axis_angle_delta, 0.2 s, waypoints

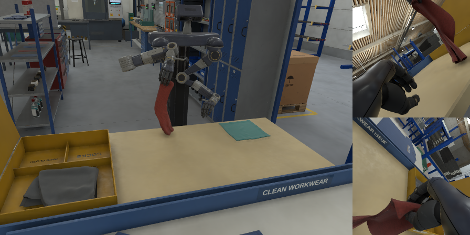R 422 -252 346, 10 -29 -95, 96 -23 18, 2, tips 15 40 122, 21 56 124, 4 58 125, -13 54 122, -28 56 109. L 346 44 76, 57 -48 -67, -51 43 -75, 12, tips 15 -33 124, 21 -60 125, 4 -60 125, -13 -61 122, -28 -63 109. Base. Camera 1884 -646 809, -87 28 -41, 29 96 4

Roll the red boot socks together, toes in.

right position: 1.1 0.8 -1.3; rotation: 0.59 -0.25 -0.77 0.3; gripper: 0.0; thumb: 0.0 0.2 -0.1; index: 0.0 -0.2 -0.1; middle: 0.0 0.0 0.0; ring: 0.0 0.0 0.0
left position: 0.0 0.0 0.1; rotation: -0.12 0.03 -0.99 0.3; gripper: 1.2; thumb: 0.0 0.0 0.0; index: 0.0 0.0 0.0; middle: 0.0 0.0 -0.1; ring: 0.0 0.1 0.0; little: 0.1 0.0 -0.1
base: 0.1 0.0 0.0
